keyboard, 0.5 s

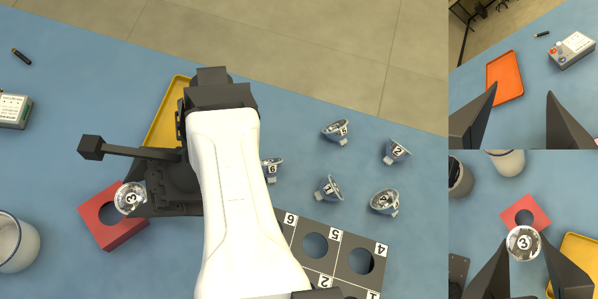R -120 533 143, -51 85 -13, -20 3 98, 49. L -528 530 267, 22 52 83, 62 58 -53, 75. Camera 644, 2 92 38, 100 -3 0

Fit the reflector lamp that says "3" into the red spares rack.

R> a45 f30 s4 i2 q1 j1 x2
